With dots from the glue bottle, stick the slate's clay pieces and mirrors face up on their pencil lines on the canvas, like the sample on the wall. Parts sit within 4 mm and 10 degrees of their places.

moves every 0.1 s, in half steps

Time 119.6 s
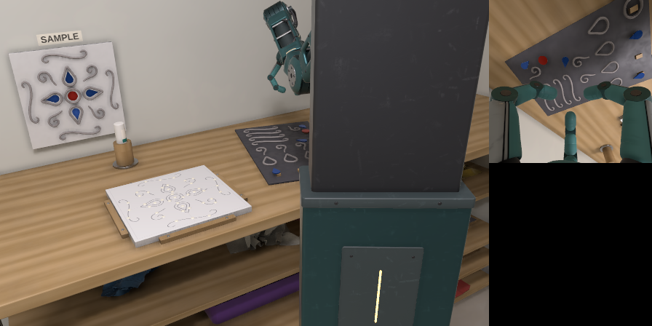C523 R538586590500600500432500427045t500469636i527515636m474515636e537554515

B547496442
R499498496 B536497457
R496496492 B525497471
B512498486
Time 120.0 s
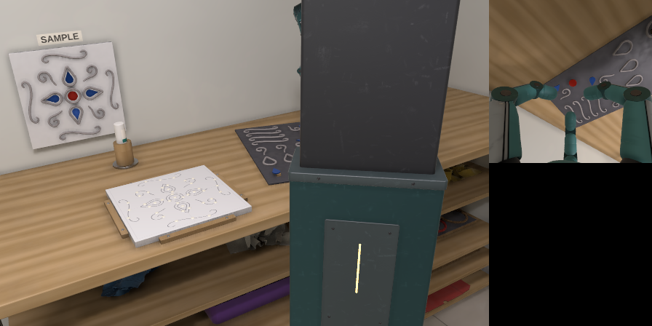C523 R558586605500600499424499436045t500469636i527515636m474515636e550554533

R494496494
hold
hold
R502500501
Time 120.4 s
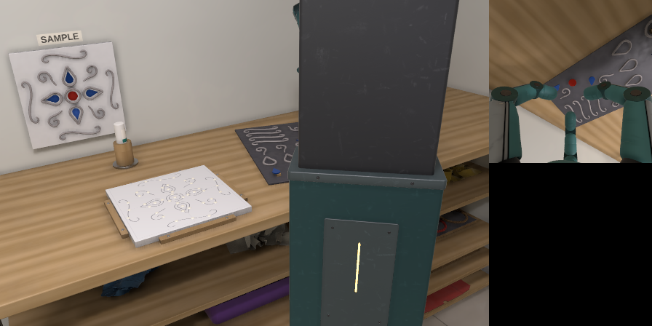C523 R557585604500600500424500435045t500469636i527515636m474515636e551554533

hold
hold
hold
hold
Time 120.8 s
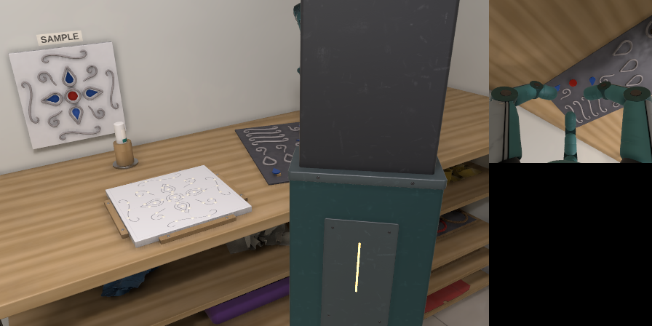C523 R557585604500600500424500435045t500469636i527515636m474515636e551555533

R492504499500498500500t500503500i497498500m502499500 B500500500
R484512503500496500500
R478530503500494500500m502499500
R472546502500492500500t500502499i499499499m502499499
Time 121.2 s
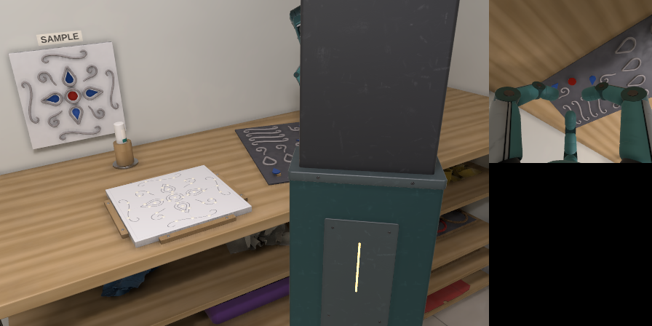C523 R554590605500600500426500433039t500472636i524514636m476514636e549555532

R470566503500492500500t500504499i496498498m504497498
R472582503502492501500t500501500i499499500m501499500
R474590502502492501500i501500501m499500501
R479590501502494501500
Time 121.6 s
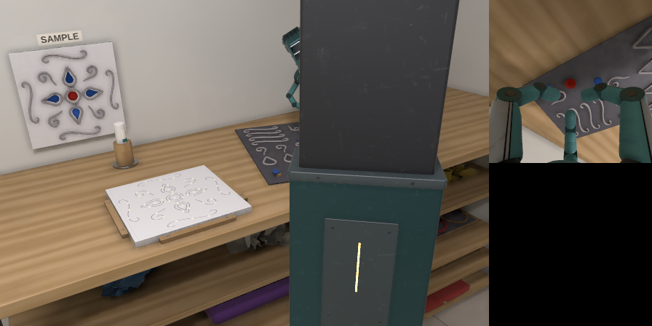C523 R547608606500600500430500428036t500473636i523513636m477513636e547558529

R485578501500496500500
R491560501
R495538503502498501500
R497522501
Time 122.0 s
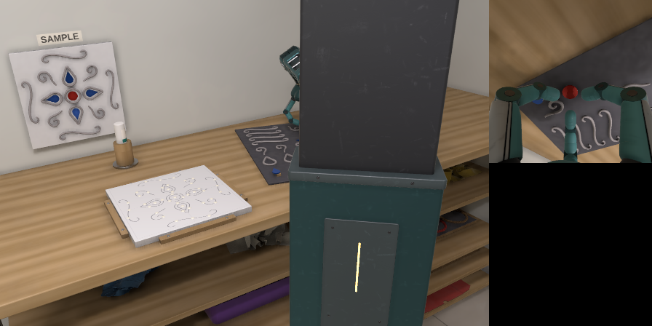C523 R546620606500600500432500427038t500473636i524514636m476514636e546559528

R498512499
hold
hold
hold
R503510499
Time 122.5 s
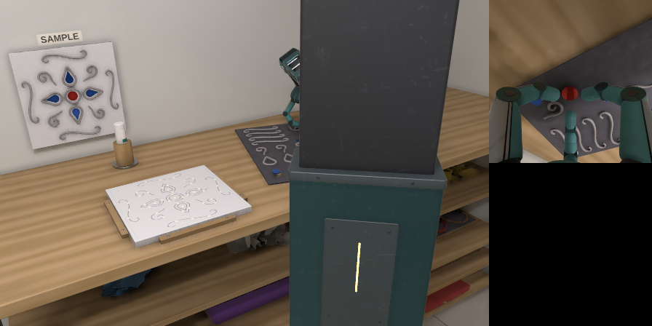C523 R545621606500600500432500427038t500473636i524514636m476514637e546559528

R502520501
R502520501
R499512502
hold
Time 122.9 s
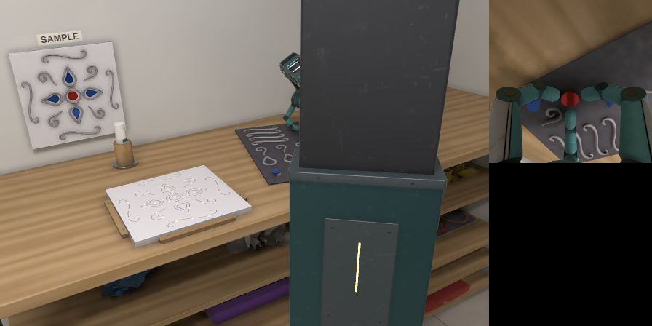C523 R546624606500600500432500427038t500473636i524514636m476514637e546558529

hold
R501500498
hold
Rt500503500i498499500m502499500
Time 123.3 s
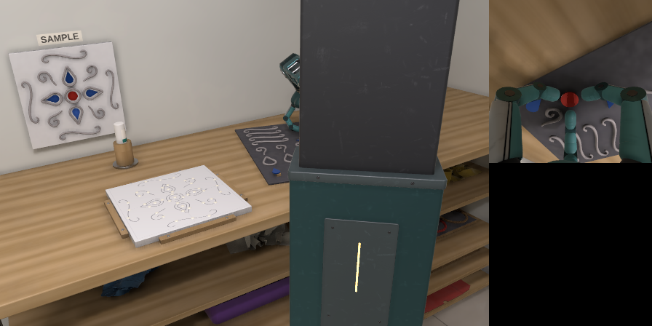C523 R546625606500600500432500427038t500473636i524514636m476514637e546559529

Rt500505500i496498500m504497500
hold
Rt500504500i496498500m504497500
Ri496498500m504497500
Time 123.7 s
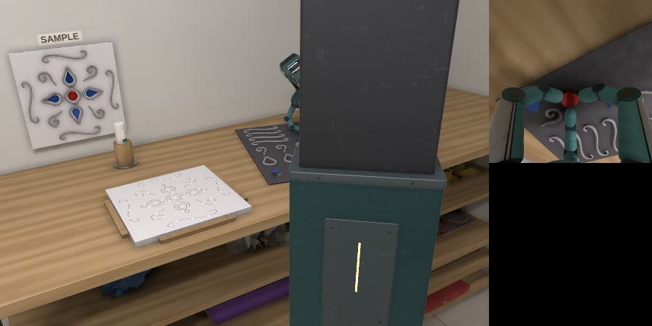C523 R546625606500600500432500427027t500479636i519511636m481511637e546559529

Rt500503500i496498500m504497500
Rt500503500i496497500m504497500
Rt500504500i496497500m504497500
Rt500500499i499499499m501499499
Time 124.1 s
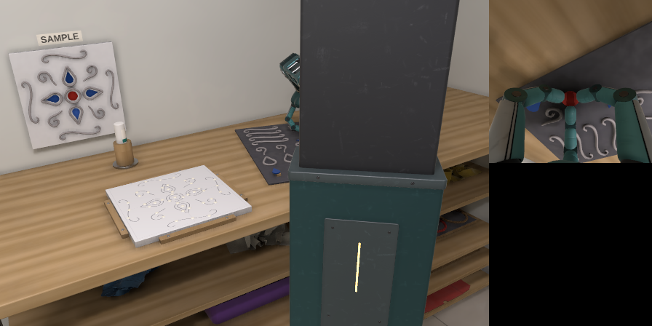C523 R546624606500600500432500427022t500481637i517510638m484509638e546559529

Rt500501498i496498497m504498497
Rt500502497i495497496m505497496
hold
Ri496498497
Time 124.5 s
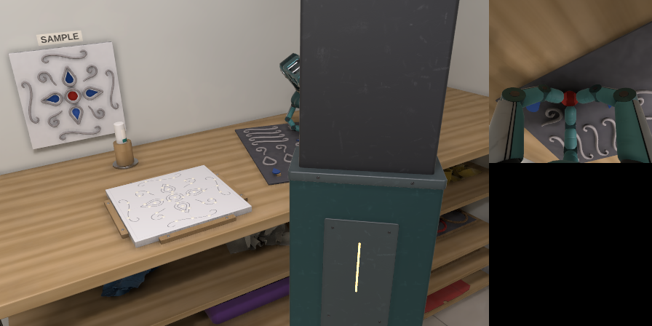C523 R546625606500600500432500427022t500479636i516509637m484509637e546559529

hold
hold
R500488500
R497476497
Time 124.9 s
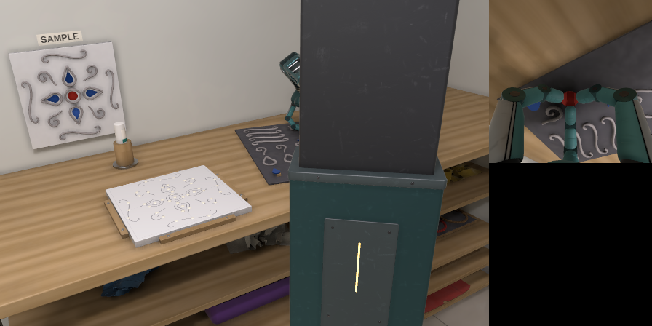C523 R546623606500600500432500427022t500479636i517510636m484509637e546559528

R481470479
R464472457
R442482431
R428492412
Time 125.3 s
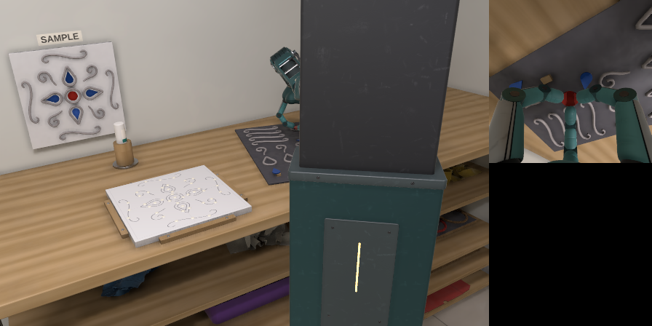C523 R536618595500600501432501427022t500479636i517510636m484509637e544565520

R420498403
R416500402498498499500
R416500402498496499500
R417502400498494499500
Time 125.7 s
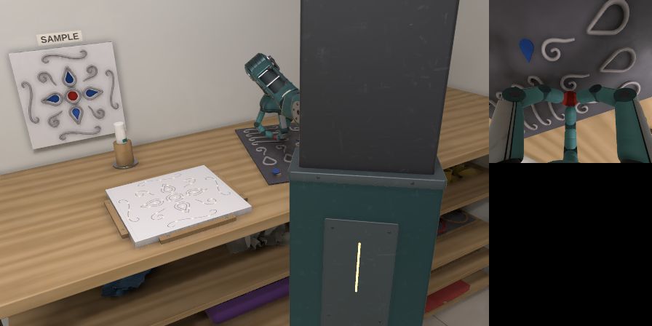C523 R518618573501600501433501426022t500479636i517510636m484509637e539573505

R417502400497492501500
R417502400497490501500
R415500399499488502500
R416500402500486500500
